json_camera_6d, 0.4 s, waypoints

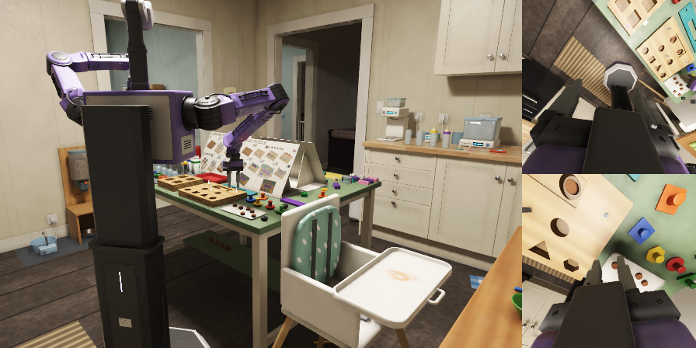R -131 51 1597, 0 97 23, 100 0 0, 30. L -595 -331 1641, 1 97 23, 98 4 -18, 94. Base. Camera 504, 0 -97 -22
{"right": {"position": [-0.131, 0.051, 1.597], "rotation": [0.001, -0.234, 0.972, 1.000, 0.000, -0.001], "gripper": 0.030}, "left": {"position": [-0.595, -0.331, 1.641], "rotation": [0.184, -0.222, 0.957, 0.983, 0.037, -0.180], "gripper": 0.094}, "base": [0.000, 0.000, 0.000]}

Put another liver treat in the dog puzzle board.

{"right": {"position": [-0.119, 0.058, 1.575], "rotation": [0.001, -0.225, 0.974, 1.000, -0.003, -0.002], "gripper": 0.030}, "left": {"position": [-0.595, -0.331, 1.642], "rotation": [0.184, -0.222, 0.957, 0.983, 0.037, -0.180], "gripper": 0.094}, "base": [0.000, 0.000, 0.000]}
